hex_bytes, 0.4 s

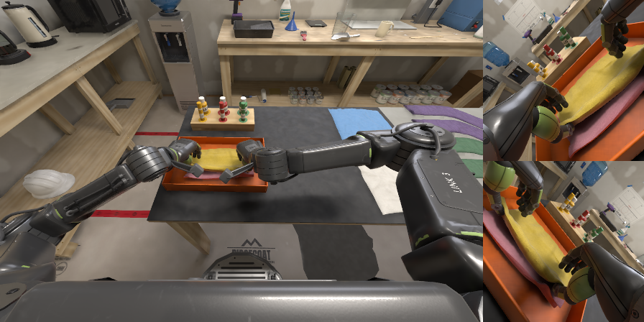R 12 453 342, -1 98 21, -36 -20 91, 32, tips 15 23 124, 21 70 126, 4 70 125, -12 71 121, -27 73 109. L -167 454 351, 0 98 22, -23 21 -95, 32, tips 15 -23 124, 21 -70 126, 4 -70 125, -13 -70 122, -28 -72 109. Base. Head 0 52. Camera 495, 0 79 61, 100 0 0

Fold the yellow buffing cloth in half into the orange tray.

8127CF7DD800800800ABD80080080080080080080080080080080080080080080080A8367DA800800800AC3800800800800800800800800800800800800800800800800800800800800
